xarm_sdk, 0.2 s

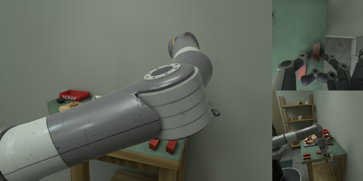R 693 -116 35, 25 8 -96, 32 -95 1, 32, tips 0 -33 176, 30 126 155, 0 23 178, -30 -25 119. Camera -18 -446 336, 76 60 -25, 62 -78 1
arm.set_servo_cartesian([692.7, -115.5, 34.9, 179.6, -15.3, 18.9])
arm.set_gripper_position(179)
arm.move_thumb(0.0, -32.7, 175.5)
arm.move_index(30.3, 126.4, 155.2)
arm.move_middle(0.0, 22.6, 178.0)
arm.move_ring(-30.3, -25.5, 119.2)

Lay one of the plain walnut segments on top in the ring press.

arm.set_servo_cartesian([692.6, -115.0, 27.3, 179.6, -15.3, 18.9])
arm.set_gripper_position(180)
arm.move_thumb(0.0, -33.3, 175.8)
arm.move_index(30.3, 126.6, 155.8)
arm.move_middle(0.0, 22.5, 178.1)
arm.move_ring(-30.3, -25.2, 119.3)
